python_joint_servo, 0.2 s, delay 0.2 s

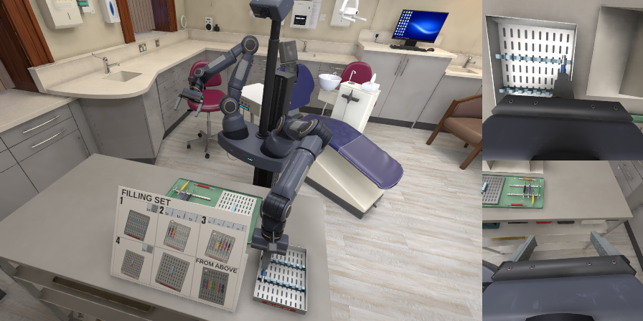R joints 39 -34 -6 141 42 43 75, 297 -302 234, 74 20 -64, 38 -91 15, 110. L joints 31 54 22 56 134 -54 21, 647 456 41, 27 12 -96, 40 -91 0, 0. Torso joints 536. Base. Camera 1024 601 758, -65 -47 -60, -61 79 5
right.servo_j([0.686, -0.597, -0.113, 2.455, 0.734, 0.757, 1.310])
right.gripper.move(0.110)
left.servo_j([0.539, 0.947, 0.376, 0.975, 2.343, -0.935, 0.375])
left.gripper.move(0.000)
torso.move(0.536)
base.move(0.000, 0.000, 0.000)

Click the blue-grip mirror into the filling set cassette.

right.servo_j([0.686, -0.595, -0.110, 2.455, 0.734, 0.755, 1.312])
left.servo_j([0.542, 0.968, 0.372, 0.972, 2.335, -0.918, 0.381])
